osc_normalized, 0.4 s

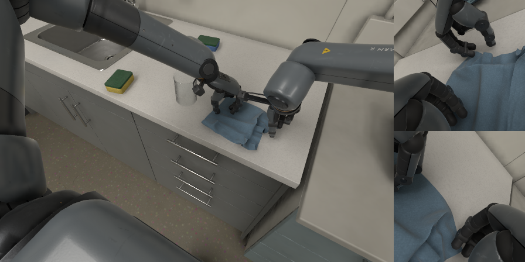R 556 30 23, -11 -16 -98, 99 2 -12, 30, tips 17 24 123, 26 70 125, 6 70 124, -13 40 67. L 556 189 19, 0 1 -100, -64 77 1, 31, tips 17 -23 124, 26 -70 125, 6 -70 124, -13 -40 67. Camera 115 38 489, 53 31 -79, 50 -87 0

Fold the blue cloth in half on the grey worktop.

[-0.005, -0.003, -0.016, 0.000, 0.000, 0.000, 0.38, 0.000, 0.000, 0.000, 0.000, 0.000, 0.000, 0.000, 0.000, 0.000, 0.000, 0.000, 0.000, -0.008, 0.003, -0.007, 0.000, 0.000, 0.000, 0.37, 0.000, 0.000, 0.000, 0.000, 0.000, 0.000, 0.000, 0.000, 0.000, 0.000, 0.000, 0.000]
